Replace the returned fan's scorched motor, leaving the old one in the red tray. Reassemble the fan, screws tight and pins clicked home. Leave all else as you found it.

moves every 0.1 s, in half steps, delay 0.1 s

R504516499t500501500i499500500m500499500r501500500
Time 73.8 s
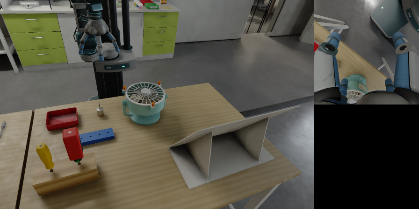C539 R434607485501600500595499531160t500407658i593500658m500593658r407500658e402552546

R504512497498500502500t500512500i488500500m500488500r512500500
R506502497e508500519
R504492499t500511499i489500499m500489499r511500499e511500524
R507498503t500511499i490500499m500490499r510500499e503500516
Rt500512500i489500500m500489500r511500500
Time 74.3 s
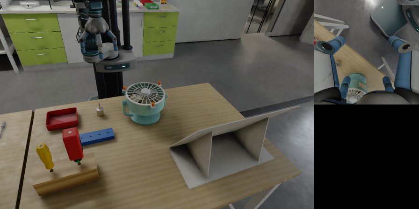C539 R434604485501600500595499532140t500421657i580500658m500580658r420500658e404552548

Rt500512500i488500500m500488500r512500500
Rt500513500i488500500m500488500r512500500
R505512495t500512500i488500500m500488500r512500500
R506510497t500512500i488500500m500488500r512500500
R506502497t500512500i488500500m500488500r512500500e491492506
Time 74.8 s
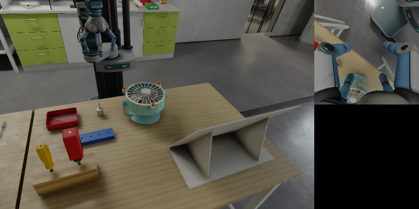C539 R434604485501600500595500531103t500441657i563500658m500563658r437500658e405552548

R506486497t500512500i488500500m500488500r512500500e489476506
R506470499t500512500i488500500m500488500r512500500e489462506
R506458499t500512500i488500500m500488500r512500500e491456506
R506456501t500512500i488500500m500488500r512500500e491456506
R506460501t500512500i487500500m500488500r512500500e491458506
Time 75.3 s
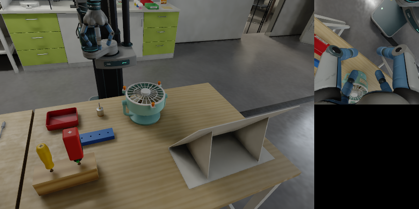C539 R433595485501600500595500531066t500460657i545500658m500545658r455500658e405545548

R508462500t500512500i487500500m500487500r513500500e491458504
R508464500t500512500i487500500m500487500r513500500e491458504
R508466500t500507500i487500500m500487500r513500500e491458504
R506468501t500505500i489500500m500489500r511500500e491458504
R506476499t500503500i494500500m500494500r506500500e489458504
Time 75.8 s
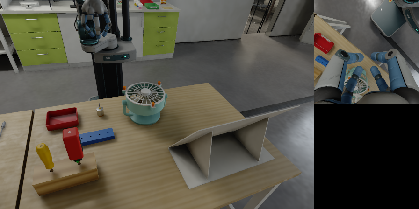C539 R434584485500600500595500532030t500477658i526500658m500526658r474500658e405534549

R506490499t500503500i497500499m500497499r503500499e487472505
R506504499t500507497i491500496m500491496r509500496
Rt500501500i499500500m500499500r501500500
hold
hold
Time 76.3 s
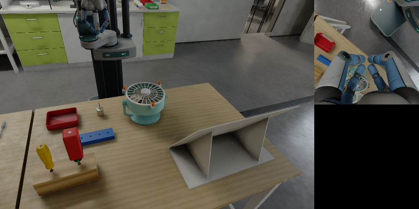C539 R434580485501600500595499531018t500482657i518500656m500518656r482500656e405528549

hold
Rt500499500 B504500493
B511500479
R505512495 B519499461
R500514488 B526499448
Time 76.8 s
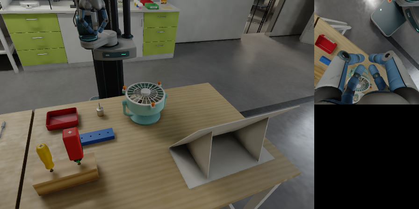C539 R431580483500600499596500527022t500480657i520500658m500520658r480500658e404528547

R490514482 B531498440
B533498436
R479506488 B534498437
R491484526 B530498444
R502486518 B523499454
